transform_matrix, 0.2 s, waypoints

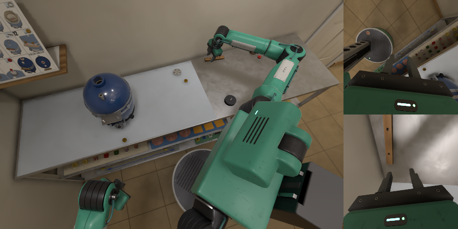R 434 -647 92, 15 -9 -98, -81 56 -17, 47. L 369 308 253, 0 0 -100, 100 1 0, 35. Base. Camera 209 183 940, 23 -34 -91, -84 -54 -1
right matrix: -0.567 -0.810 0.150 0.434 -0.824 0.560 -0.087 -0.647 -0.013 -0.173 -0.985 0.092; gripper: 0.047
left matrix: -0.005 1.000 -0.003 0.369 1.000 0.005 0.005 0.308 0.005 -0.003 -1.000 0.253; gripper: 0.035
base: 0.000 0.000 0.000

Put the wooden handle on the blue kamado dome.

right matrix: -0.679 -0.720 0.143 0.423 -0.734 0.668 -0.123 -0.698 -0.007 -0.188 -0.982 0.076
left matrix: -0.006 1.000 -0.003 0.369 1.000 0.006 0.004 0.308 0.004 -0.003 -1.000 0.252
